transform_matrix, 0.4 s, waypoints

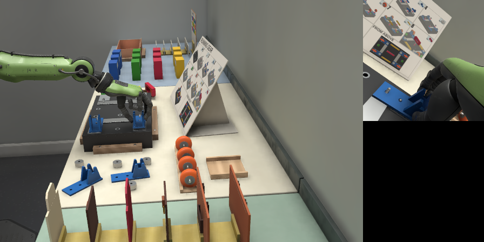R 682 -235 95, 24 -5 -97, 96 -11 24, 29, tips 15 24 124, 24 69 126, 6 68 125, -10 43 55. Base. Camera 581 -1384 566, 19 90 -39, 98 -21 -3
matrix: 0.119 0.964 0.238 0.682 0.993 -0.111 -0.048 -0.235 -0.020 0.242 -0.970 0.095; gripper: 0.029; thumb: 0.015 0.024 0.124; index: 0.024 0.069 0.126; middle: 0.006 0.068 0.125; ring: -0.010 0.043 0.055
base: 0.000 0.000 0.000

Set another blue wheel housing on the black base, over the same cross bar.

matrix: 0.118 0.964 0.239 0.682 0.993 -0.110 -0.047 -0.236 -0.019 0.243 -0.970 0.092; gripper: 0.015; thumb: 0.016 0.034 0.122; index: 0.023 0.065 0.124; middle: 0.006 0.062 0.124; ring: -0.010 0.043 0.056
